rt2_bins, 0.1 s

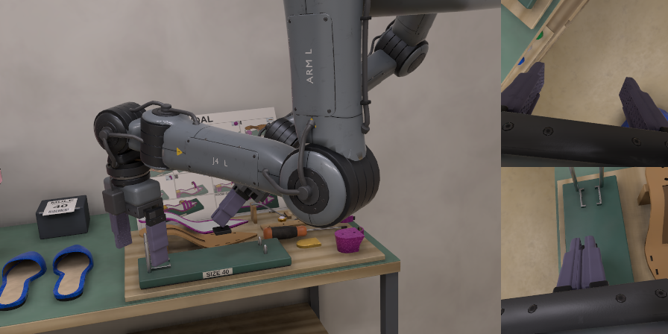R 424 4 122, 43 56 -71, 79 -61 0, 4. L 395 239 152, 4 -5 -100, -99 13 -5, 94. Base. Camera -291 793 504, 60 -76 -25, -79 -61 -7

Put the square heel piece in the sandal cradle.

0 140 139 123 128 128 125 243 128 128 128 128 128 128 0 128 128 128
